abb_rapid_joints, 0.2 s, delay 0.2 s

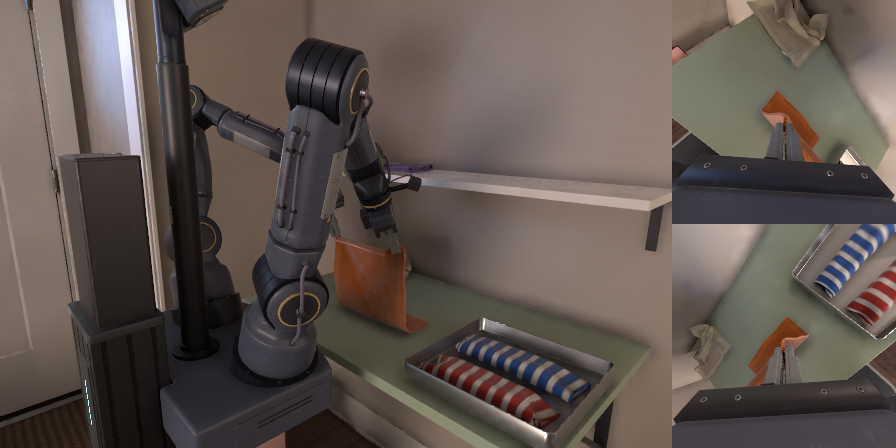R joints 18 -1 46 125 -42 45 -85, 390 -145 226, 47 0 -88, -62 -71 -34, 4. L joints -1 13 45 120 -54 56 -61, 388 63 226, 47 0 -88, 62 -71 34, 3. Torso joints 460. Base. Camera -319 -764 489, 64 74 -22, 76 -65 -1
T_ROB_R: MoveAbsJ [18.3,-1.3,45.7,125.4,-41.7,44.9,-85.0], vmax, fine, tool0;
T_ROB_R: g_MoveTo 3.6;
T_ROB_L: MoveAbsJ [-0.9,12.8,45.4,120.5,-54.0,56.1,-61.2], vmax, fine, tool0;
T_ROB_L: g_MoveTo 2.7;
Set_torso [460.0];
Set_base [0.0,0.0,0.0];

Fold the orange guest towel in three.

T_ROB_R: MoveAbsJ [18.3,-1.5,45.7,125.6,-41.6,44.8,-84.9], vmax, fine, tool0;
T_ROB_R: g_MoveTo 0.7;
T_ROB_L: MoveAbsJ [-1.0,12.9,45.3,120.6,-54.0,56.4,-61.2], vmax, fine, tool0;
T_ROB_L: g_MoveTo 1.2;
Set_base [-0.1,-0.2,0.0];
